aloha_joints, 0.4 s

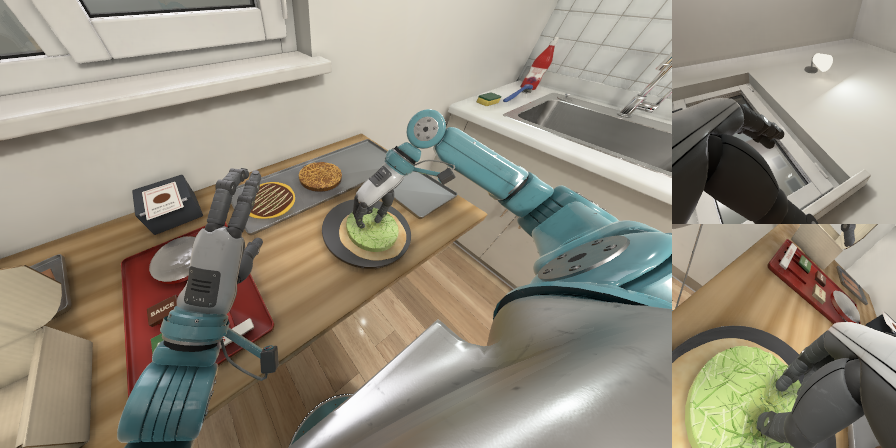R joints 27 63 -8 112 99 -86 -51, 410 -314 46, -1 0 -100, 18 98 0, 16, tips 15 25 124, 15 68 125, 7 44 72. L joints 15 9 -46 134 -17 -16 18, 413 -72 209, 75 -64 -20, -8 22 -97, 96, tips 15 12 123, 21 -106 124, 4 -106 125. Torso joints 243. Base. Head -34 49. Camera 159 -44 445, 55 -37 -75, -56 -83 0
[0.255, 0.160, -0.798, 2.340, -0.301, -0.283, 0.306, 1.00, 0.015, 0.012, 0.123, 0.021, -0.106, 0.124, 0.004, -0.106, 0.125, 0.474, 1.092, -0.141, 1.955, 1.720, -1.505, -0.893, 0.16, 0.015, 0.025, 0.124, 0.015, 0.068, 0.125, 0.007, 0.044, 0.072, 0.243, 0.000, 0.000, 0.000, -0.599, 0.849]

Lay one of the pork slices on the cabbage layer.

[0.255, 0.160, -0.798, 2.340, -0.301, -0.283, 0.306, 1.00, 0.015, 0.012, 0.123, 0.021, -0.106, 0.124, 0.004, -0.106, 0.125, 0.571, 1.160, -0.085, 1.937, 1.840, -1.606, -0.854, 0.18, 0.015, 0.025, 0.124, 0.015, 0.068, 0.125, 0.007, 0.044, 0.073, 0.243, 0.000, 0.000, 0.000, -0.599, 0.850]
